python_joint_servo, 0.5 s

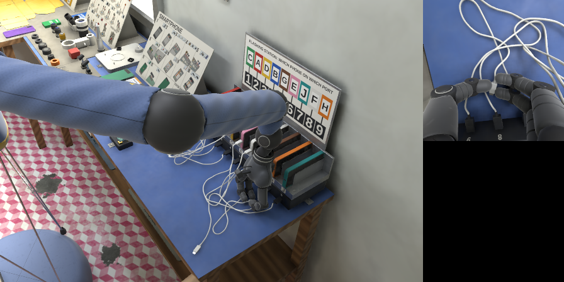R joints 95 59 -121 82 -72 10 36, 714 -612 7, -16 1 -99, 22 98 -3, 5, tips 0 -14 159, 15 12 161, -15 13 161. Torso joints 707. Base. Camera 107 -1206 1001, 45 60 -66, 81 -59 1
arm.servo_j([1.655, 1.023, -2.111, 1.430, -1.260, 0.174, 0.624])
arm.gripper.move(0.005)
arm.move_thumb(0.000, -0.014, 0.159)
arm.move_index(0.015, 0.012, 0.161)
arm.move_middle(-0.015, 0.013, 0.161)
torso.move(0.707)
base.move(0.000, 0.000, 0.000)

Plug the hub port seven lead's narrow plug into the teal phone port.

arm.gripper.move(0.002)
arm.move_thumb(0.000, -0.015, 0.158)
arm.move_index(0.015, 0.006, 0.159)
arm.move_middle(-0.015, 0.011, 0.160)
